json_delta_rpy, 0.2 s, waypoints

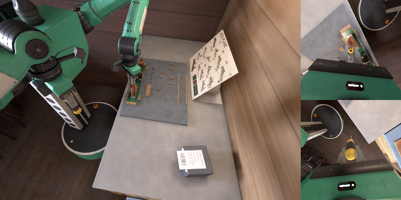R 375 -256 335, 0 1 -100, 94 -35 -1, 28. L 454 51 159, 0 0 -100, -84 54 1, 17. Base. Camera 694 -435 716, -15 57 -81, 95 31 4

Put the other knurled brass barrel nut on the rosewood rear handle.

{"right": {"position": {"x": 0.1, "y": -0.3, "z": 0.1}, "grip": 0.00}, "left": {"position": {"x": -2.3, "y": 12.4, "z": 0.6}, "rotation": {"roll": 0.0, "pitch": 0.1, "yaw": 9.2}, "grip": 0.00}, "base": {"forward": 0.1, "left": 0.1, "turn_left": 0.0}}
